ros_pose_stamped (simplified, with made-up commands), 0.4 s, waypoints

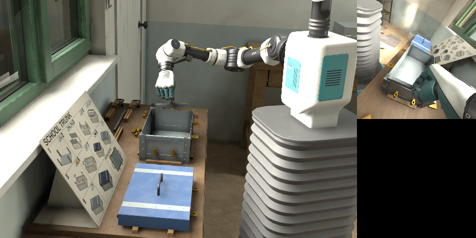R 394 -406 159, -15 14 -98, 39 92 7, 0, tips 15 38 124, 17 55 125, 7 45 63, -10 39 58, -21 39 53. Base. Camera 826 1182 765, -26 -89 -38, -96 26 4
pose: {position: {x: 0.3936, y: -0.4062, z: 0.1588}, orientation: {x: -0.194, y: -0.976, z: -0.052, w: 0.085}}
gripper: {position: 0.0000}
thumb: {thumb_x: 0.0150, thumb_y: 0.0375, thumb_z: 0.1242}
index: {index_x: 0.0167, index_y: 0.0554, index_z: 0.1248}
middle: {middle_x: 0.0067, middle_y: 0.0450, middle_z: 0.0625}
ring: {ring_x: -0.0095, ring_y: 0.0386, ring_z: 0.0585}
little: {little_x: -0.0209, little_y: 0.0388, little_z: 0.0533}
base: {forward: 0.0000, left: 0.0000, turn_left: 0.000}

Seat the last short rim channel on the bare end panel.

pose: {position: {x: 0.3923, y: -0.4056, z: 0.1568}, orientation: {x: -0.200, y: -0.976, z: -0.049, w: 0.076}}
gripper: {position: 0.0001}
thumb: {thumb_x: 0.0175, thumb_y: 0.0555, thumb_z: 0.1174}
index: {index_x: 0.0192, index_y: 0.0388, index_z: 0.1176}
middle: {middle_x: 0.0066, middle_y: 0.0450, middle_z: 0.0625}
ring: {ring_x: -0.0098, ring_y: 0.0392, ring_z: 0.0580}
little: {little_x: -0.0204, little_y: 0.0388, little_z: 0.0533}
base: {forward: 0.0000, left: -0.0001, turn_left: 0.000}
